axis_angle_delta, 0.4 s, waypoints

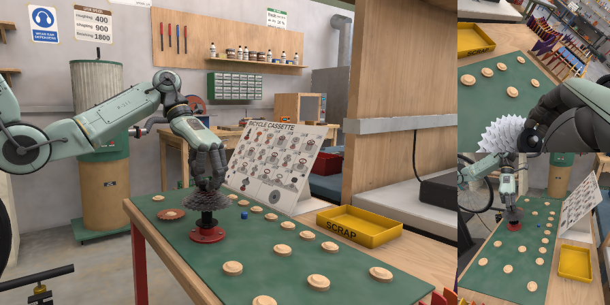R 596 61 143, 1 1 -100, 50 -87 0, 31, tips 19 31 148, 32 81 150, 8 81 149, -14 52 67. Base. Camera 456 -625 340, 27 95 -18, 96 -28 0

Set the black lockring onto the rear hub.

position: 0.1 0.2 0.0; rotation: -0.02 0.02 -1.00 15.8; gripper: 1.8; thumb: 0.0 -0.1 0.0; index: 0.1 0.0 0.0; middle: 0.0 -0.1 0.0; ring: 0.0 0.0 0.0
base: 0.0 0.0 0.0
